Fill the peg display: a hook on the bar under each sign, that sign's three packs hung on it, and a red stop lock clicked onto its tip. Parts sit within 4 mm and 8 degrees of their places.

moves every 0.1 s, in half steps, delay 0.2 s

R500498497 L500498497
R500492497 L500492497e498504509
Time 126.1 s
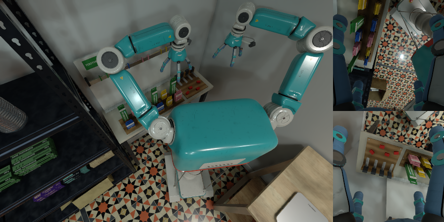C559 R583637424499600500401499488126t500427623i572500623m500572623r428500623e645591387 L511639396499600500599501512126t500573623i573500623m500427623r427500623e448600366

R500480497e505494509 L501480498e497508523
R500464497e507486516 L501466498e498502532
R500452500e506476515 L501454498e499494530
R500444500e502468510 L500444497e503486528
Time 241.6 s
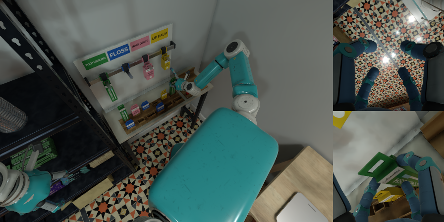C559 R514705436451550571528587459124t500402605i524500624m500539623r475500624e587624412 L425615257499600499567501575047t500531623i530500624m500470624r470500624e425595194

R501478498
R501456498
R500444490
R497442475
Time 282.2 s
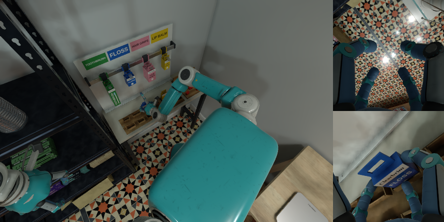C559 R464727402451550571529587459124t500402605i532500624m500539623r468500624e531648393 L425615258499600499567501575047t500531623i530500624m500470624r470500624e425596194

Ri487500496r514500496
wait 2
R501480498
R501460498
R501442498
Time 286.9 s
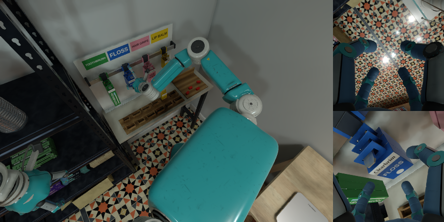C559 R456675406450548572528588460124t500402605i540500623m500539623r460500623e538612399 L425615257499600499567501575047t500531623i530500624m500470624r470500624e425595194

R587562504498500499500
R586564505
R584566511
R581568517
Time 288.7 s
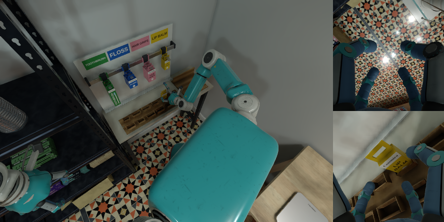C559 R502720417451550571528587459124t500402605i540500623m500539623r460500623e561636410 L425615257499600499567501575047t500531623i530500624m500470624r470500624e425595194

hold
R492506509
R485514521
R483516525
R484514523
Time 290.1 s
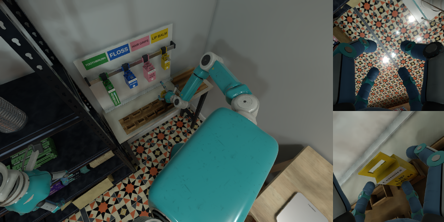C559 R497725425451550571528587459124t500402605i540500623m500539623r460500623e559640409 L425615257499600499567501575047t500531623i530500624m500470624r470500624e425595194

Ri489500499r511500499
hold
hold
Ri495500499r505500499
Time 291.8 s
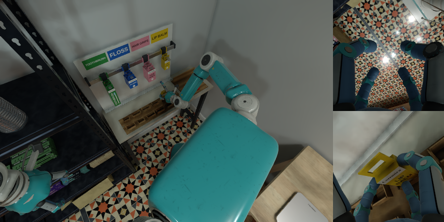C559 R497725425451550571528587459124t500402605i525500624m500539623r475500624e559640409 L425615257499600499567501575047t500531623i530500624m500470624r470500624e425595194

R500480500
R502460501e506464505
R502442501e511452506
R505432504e518448507
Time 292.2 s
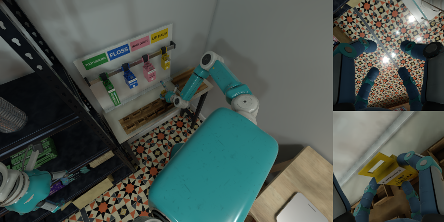C559 R497722425451550571528587459124t500402605i525500624m500539623r475500624e560639410 L425615258499600499567501575047t500531623i530500624m500470624r470500624e425595194

R515420517
R523412529
R528412533e570438503
R529412534e581448499
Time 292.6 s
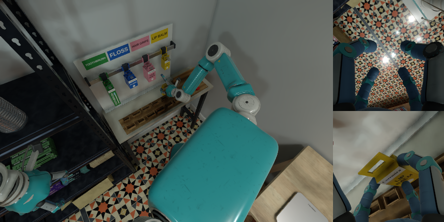C559 R499707427451550571528587459124t500402605i525500624m500539623r475500624e564627411 L425615257499600499567501575047t500531623i530500624m500470624r470500624e425595194

R529410537
R528412538502498501500
R527418537
R522424536
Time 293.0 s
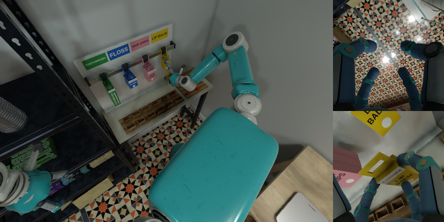C559 R506686436450550571528587459124t500402605i525500624m500539623r475500624e585611410 L425615258499600499567501575047t500531623i530500624m500470624r470500624e425595194

R516442528500500503500
R509460520
R504478511
hold
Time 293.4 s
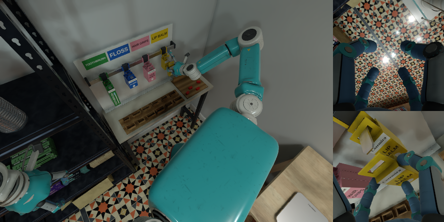C559 R509674443449549571527587459124t500402605i525500624m500539623r475500624e595605407 L425615257499600499567501575047t500531623i530500624m500470624r470500624e425595194

hold
hold
R497498507
R492498516
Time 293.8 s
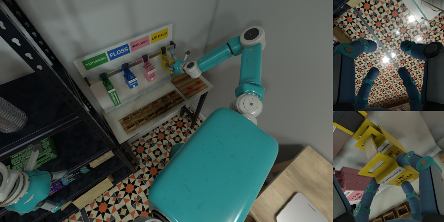C559 R509673443449549571527587460124t500402605i525500624m500539623r475500624e596605406 L425615257499600499567501575047t500531623i530500624m500470624r470500624e425595194

R486498520
R485498521
R488500518
R490500515
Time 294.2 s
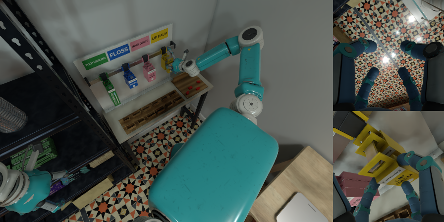C559 R507673447449549571527587460124t500402605i525500624m500539623r475500624e594605407 L425615258499600499567501575047t500531623i530500624m500470624r470500624e425595194

R495498509499500502500
hold
R501496498500500500500
hold
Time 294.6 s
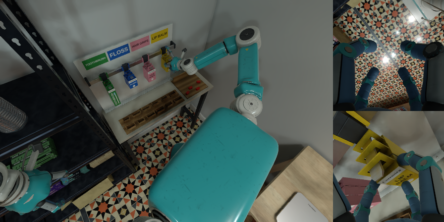C559 R505673450449549571527587459124t500402605i525500624m500539623r475500624e592606407 L425615257499600499567501575047t500531623i530500624m500470624r470500624e425595194

Ri510500500r490500500
hold
hold
Ri510500499r490500499
Ri506500499r494500499
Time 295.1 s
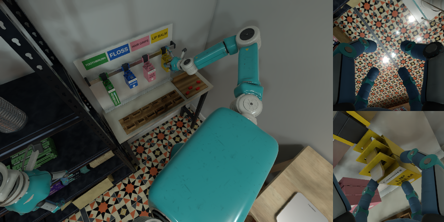C559 R505673450449549571527587459124t500402605i532500624m500539623r469500624e592605407 L425615257499600499567501575047t500531623i530500624m500470624r470500624e425595194

Ri503500499
hold
hold
hold
hold
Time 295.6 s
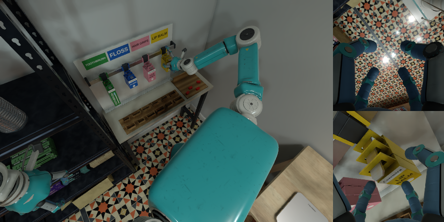C559 R505673450449549571527587459124t500402605i538500623m500539623r462500623e592605407 L425615257499600499567501575047t500531623i530500624m500470624r470500624e425595194

R514496483t500527517i491500500m500491500r509500500
R529498464497500500500t500538518i490500500m500489500r511500500
R541506456487506503500i494500500m500494500r506500500e533496491
R547516458479510504500t500523504i495500500m500495500r505500500e534496489
R544526471471514504500t500519501e529498490
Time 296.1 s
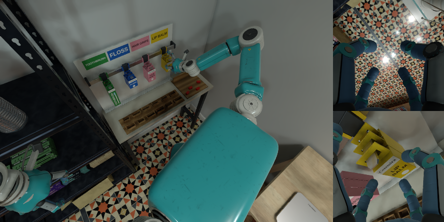C559 R510674444450551570525586455083t500435623i530500623m500530623r470500624e597605406 L425615257499600499567501575047t500531623i530500624m500470624r470500624e425595194

R535532485466516504500t500518500e525506495
R531534494466518504500t500515500e520512498
R530534498466520504500t500511500e514510499
R528536500468522502500t500512500
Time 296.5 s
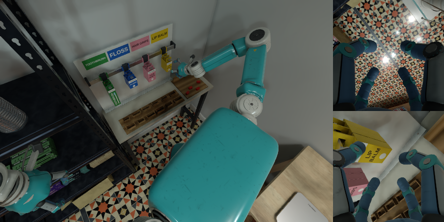C559 R518680439454563562518575437061t500454624i528500623m500528623r472500624e601605405 L425615257499600499567501575047t500531623i530500624m500470624r470500624e425595194

R527538499469522503500t500513500
R526540500470522502500t500505498i492500497m500492497r508500497
R524542502470524499500t500514494i478500490m500478490r522500490
R524546502470524499500t500503500i501500500m500501500r499500500
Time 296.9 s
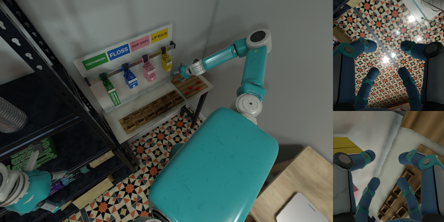C559 R524689439462576552504558419046t500469624i528500623m500528623r472500623e603607405 L425615257499600499567501575047t500531623i530500624m500470624r470500624e425595194

R524548499470524499500
R526550500471526497500
R527550501473526496500e484522510
R527550501473526496500
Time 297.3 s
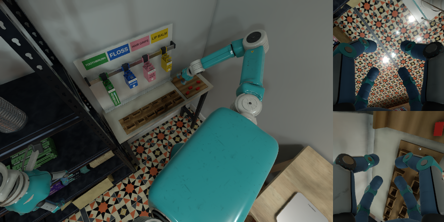C559 R529700439471587540488538408037t500473623i524500622m500524622r476500622e601609406 L425615257499600499567501575047t500531623i530500624m500470624r470500624e425595194

R528550500474526494500
R530546501475528493500
R530544501475528493500
R528544500476528491500
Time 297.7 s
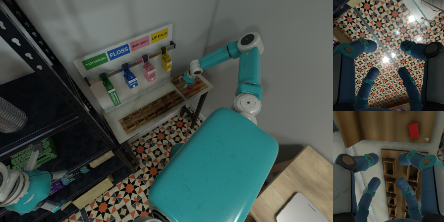C559 R536713440482595525468518407042t500472623i527500623m500527623r473500623e596614409 L425615257499600499567501575047t500531623i530500624m500470624r470500624e425595194

R527544501476528491500
R523546500478530490500
R517548501479530488500
R510544500483526489500
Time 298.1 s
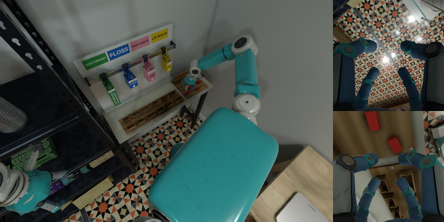C559 R542723440492599510449505414042t500472623i527500623m500527623r473500623e592620411 L425615257499600499567501575047t500531623i530500624m500470624r470500624e425595194

R506534499486520491500
R504518498492510494500
hold
R500498500
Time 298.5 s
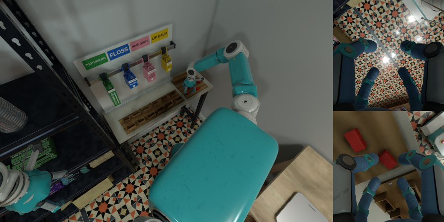C559 R544731440500600500437500422042t500472623i527500623m500527623r473500623e587625412 L425615258499600499567501575047t500531623i530500624m500470624r470500624e425595194

hold
R500500500
R499512502500506500500e486506501
R496526502500510500500
R497530503
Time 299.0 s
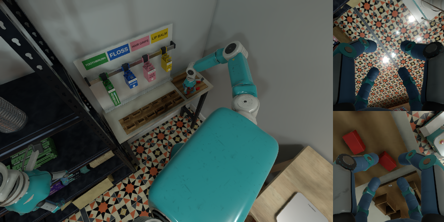C559 R543732440500600500437500423042t500472623i527500623m500527623r473500623e585627412 L425615257499600499567501575047t500531623i530500624m500470624r470500624e425595194

R500526500
R500512500
R501502498
hold
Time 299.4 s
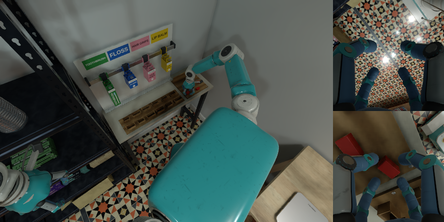C559 R543738440500600500434500425042t500472623i527500623m500527623r473500623e582631412 L425615258499600499567501575047t500531623i530500624m500470624r470500624e425595194

hold
Rt500504500i496500500m500496500r504500500
Rt500512500i489500500m500489500r512500500
Rt500512500i489500500m500488500
Rt500512500i488500500m500488500r512500500
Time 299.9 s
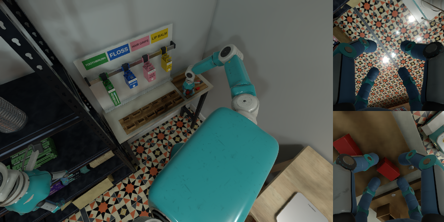C559 R543738440500600500434500425040t500473623i527500623m500527623r473500623e582631412 L425615258499600499567501575047t500531623i530500624m500470624r470500624e425595194

Rt500507496i491500495m500489495r510500495
Rt500522485i473500480m500468478r527500480
Rt500533471i462500461m500456455r537500461
Rt500535469i462500459m500455451r538500459
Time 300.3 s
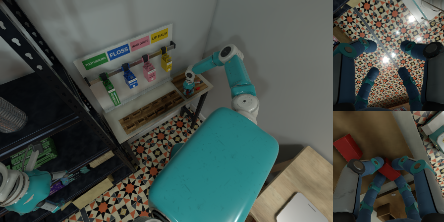C559 R543738440500600500434500425026t500482625i515500623m500521625r486500623e582631412 L425615257499600499567501575047t500531623i530500624m500470624r470500624e425595194

Rr537500461
Ri462500461
hold
R500494500i462500462
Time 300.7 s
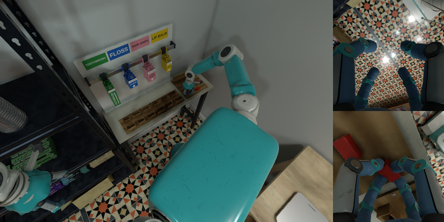C559 R543738440500600500434500425023t500483622i513500620m500519623r488500620e582631412 L425615257499600499567501575047t500531623i530500624m500470624r470500624e425595194

R500478500
R500458500503500503500
R494442498512504510500
R487434497525506517500
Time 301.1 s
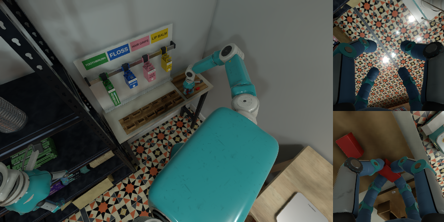C559 R543736441500600500434500425023t500483622i513500620m500519623r488500620e583630412 L425615258499600499567501575047t500531623i530500624m500470624r470500624e425595194

R481432495529506521500m500455451r536500463
R479436494528504523500e547464487
R478440495528506523500
R477442497528506523500t500534470i463500463
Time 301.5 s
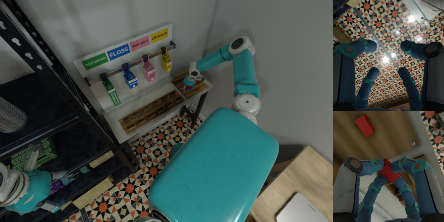C559 R538720440486597520431504428023t500483622i513500620m500519623r488500620e593617410 L425615257499600499567501575047t500531623i530500624m500470624r470500624e425595194

R475440495530506524500
R478442495530506524500
R477442497528504525500
R476444498527504524500
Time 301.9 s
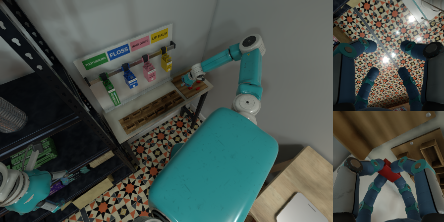C559 R534709439473588538427507432023t500483622i513500620m500519623r488500620e600615408 L425615257499600499567501575047t500531623i530500624m500470624r470500624e425595194

R474444497527504524500
R475446495528504525500
R475446495528504525500i463500464m500455450r536500464
R474446497528504525500
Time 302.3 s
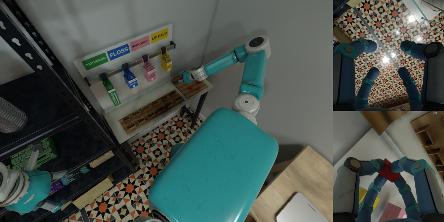C559 R527696439458570558423507436023t500483622i513500620m500519623r488500620e608615405 L425615257499600499567501575047t500531623i530500624m500470624r470500624e425595194

R473448496528504525500
R473448496527502527500
R475450495525502526500
R477450497527502524500i463501465m500456449r536501465
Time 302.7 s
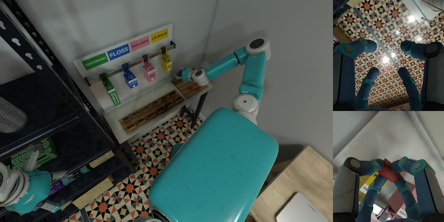C559 R522686439450551570421506439023t500483622i513500620m500519623r488500620e608617405 L425615257499600499567501575047t500531623i530500624m500470624r470500624e425595194

R477452497528502525500e480512509
R477456497527502527500
R477458497525500526500
R481462498527500524500
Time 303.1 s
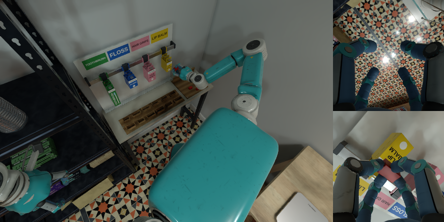C559 R517675438444526578419502441023t500483622i513500620m500519622r488500620e606620407 L425615257499600499567501575047t500531623i530500624m500470624r470500624e425595194

R486468499524500522500
R491476498517500517500
R494486498510500510500t500534469i463501466m500456448r536501466
hold
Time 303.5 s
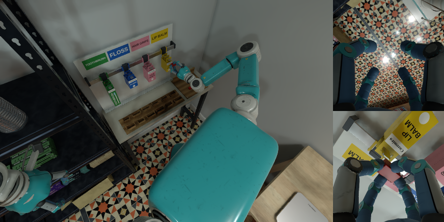C559 R512667438441502581419499441023t500483622i513500620m500519622r488500620e601624409 L425615257499600499567501575047t500531623i530500624m500470624r470500624e425595194

hold
R503498500
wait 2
R497502513i463501466r535501467
R494506526500498500500
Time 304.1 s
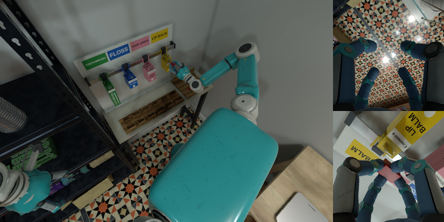C559 R512666438441498581419498441023t500483621i513500620m500519622r488500620e600626409 L425615257499600499567501575047t500531623i530500624m500470624r470500624e425595194

R491506526
R491502524
R489500520i464501466m500456447r535501467
R489498517i464501467r535501468
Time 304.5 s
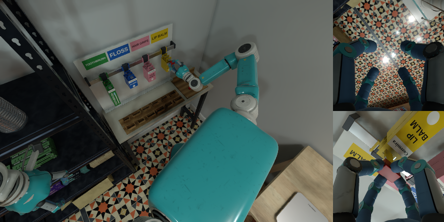C559 R511668442441498580420498440023t500483621i513500620m500519622r488500620e600626409 L425615258499600499567501575047t500531623i530500624m500470624r470500624e425595194

R490496515
R490496515
R489498517
R489496517
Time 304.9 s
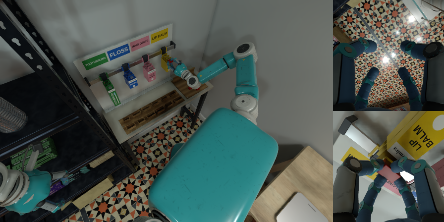C559 R508668446440498580420498440022t500483621i513500620m500519622r488500620e598627410 L425615257499600499567501575047t500531623i530500624m500470624r470500624e425595194

R485496524502500501500e482496503
R483496527i464501468r535501469e482496503
Rt500533472i462500459m500456456r537500459e490500502
R488494518
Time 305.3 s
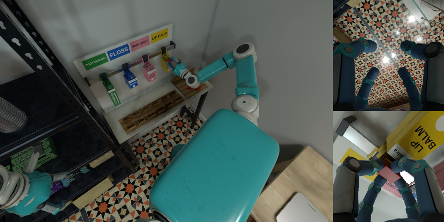C559 R507668448440498580420498440022t500483621i513500620m500519621r488500619e596627410 L426615257499600500567501575047t500531623i530500624m500470624r470500624e425596194

R494496511
R499496502i462500461r537500461
R501496498
R504498495
